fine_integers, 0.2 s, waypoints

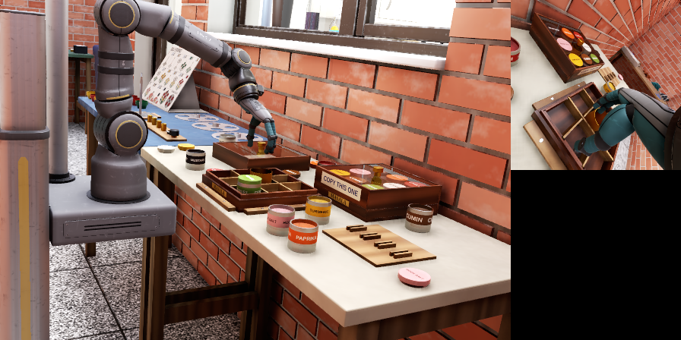R 375 -108 903, 0 -1 -100, 20 -98 1, 62, tips 13 2 104, 18 76 106, 3 76 105. Base. Camera -254 -1258 1175, 46 85 -25, 89 -45 9
37501,-10810,90346,31158,3216,15,6208,1278,160,10449,1782,7632,10553,320,7625,10543,0,0,0

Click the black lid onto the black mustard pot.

41689,-4753,90437,30617,6727,167,6225,1292,142,10447,1777,7634,10551,324,7645,10544,-2,-1,0
